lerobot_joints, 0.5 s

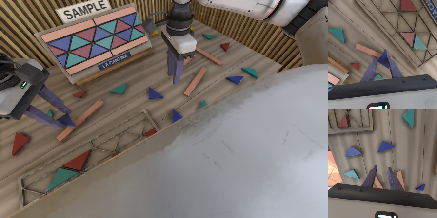R joints 86 57 -78 114 93 -99 -24, 412 -250 922, -1 1 -100, 99 -16 -1, 39. L joints 106 35 -102 104 -79 84 -56, 442 138 922, 1 1 -100, -84 54 -1, 40. Torso joints 317. Base. Camera 128 -35 1270, 44 -27 -86, -52 -86 0
{"right_j1.pos": 86.3, "right_j2.pos": 56.9, "right_j3.pos": -77.9, "right_j4.pos": 113.7, "right_j5.pos": 92.7, "right_j6.pos": -98.8, "right_j7.pos": -23.9, "right_grip.pos": 31, "left_j1.pos": 105.8, "left_j2.pos": 35.2, "left_j3.pos": -102.4, "left_j4.pos": 104.5, "left_j5.pos": -79.1, "left_j6.pos": 83.9, "left_j7.pos": -55.6, "left_grip.pos": 32, "t1.pos": 316.5, "forward.pos": 0.0, "left.pos": 0.0, "turn_left.pos": 0.0}

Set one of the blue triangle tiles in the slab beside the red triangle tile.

{"right_j1.pos": 85.1, "right_j2.pos": 57.4, "right_j3.pos": -78.8, "right_j4.pos": 89.0, "right_j5.pos": 87.2, "right_j6.pos": -97.1, "right_j7.pos": -70.5, "right_grip.pos": 31, "left_j1.pos": 109.9, "left_j2.pos": 33.7, "left_j3.pos": -103.8, "left_j4.pos": 126.8, "left_j5.pos": -77.8, "left_j6.pos": 78.6, "left_j7.pos": -2.5, "left_grip.pos": 24, "t1.pos": 317.3, "forward.pos": -0.2, "left.pos": 0.0, "turn_left.pos": 0.0}
